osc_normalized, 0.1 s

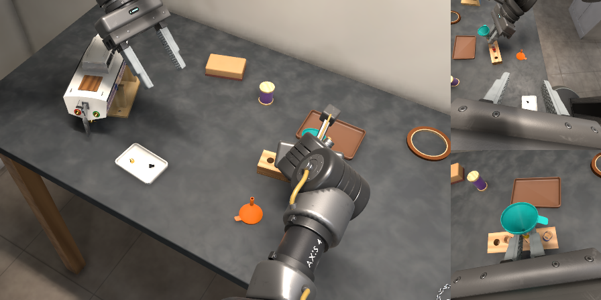R 724 -319 65, 61 25 -75, 38 -92 0, 13. L 599 -80 244, -12 -70 -71, -98 17 0, 59. Camera 176 -530 799, 50 37 -78, 60 -80 0

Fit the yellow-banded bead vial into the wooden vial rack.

[0.000, 0.000, 0.000, 0.000, 0.000, 0.000, 0.83, 0.000, 0.000, 0.000, 0.000, 0.000, 0.000, -0.08]
